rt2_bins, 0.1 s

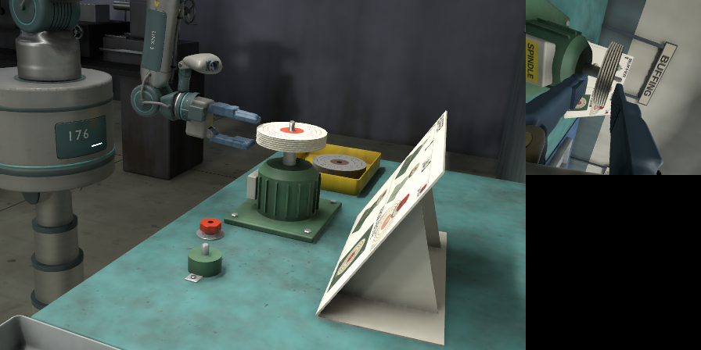R 600 130 203, 94 32 -9, 8 5 100, 41. Camera 1328 -778 489, -57 75 -33, 78 62 5

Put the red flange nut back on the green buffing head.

0 127 123 126 124 135 125 129
